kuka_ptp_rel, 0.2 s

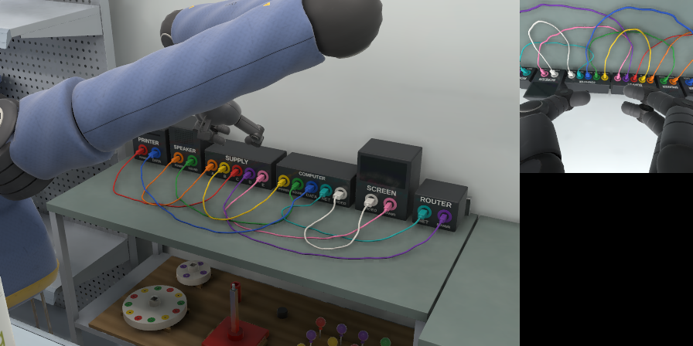R joints 129 52 -116 144 -66 -21 77, 644 -206 245, 62 13 -78, -20 98 0, 49, tips 0 -36 160, 15 35 161, -15 36 161. Torso joints 675. Base. Camera -396 -1181 824, 68 60 -42, 65 -76 -2

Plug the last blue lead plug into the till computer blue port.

END
